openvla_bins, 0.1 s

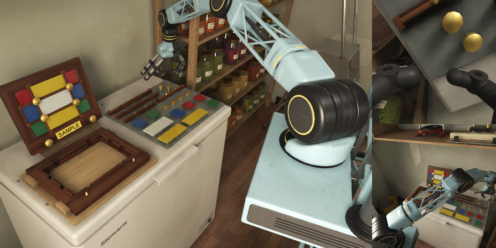R -85 -249 1588, -4 81 58, -93 19 -33, 31, tips 0 -29 158, 30 125 157, 0 26 160, -30 125 157. Base. Camera 1649, 4 -81 -58

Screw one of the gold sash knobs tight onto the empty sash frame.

128 126 125 128 128 128 52 128 128 128 128 128 128 128 128 128 128 128 128 128 128 128
